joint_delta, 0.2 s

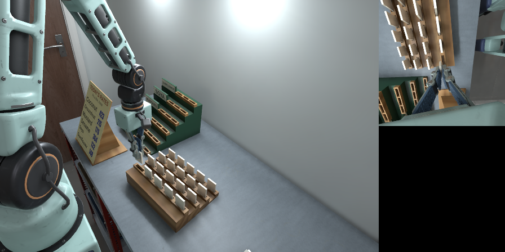R joints -42 19 -12 133 9 28 100, 323 175 979, -1 0 -100, -97 -23 1, 5. Torso joints 449. Base. Camera 84 -370 1511, 52 62 -58, 78 -62 5

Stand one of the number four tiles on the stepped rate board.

R520502549454464539359495 B500500500
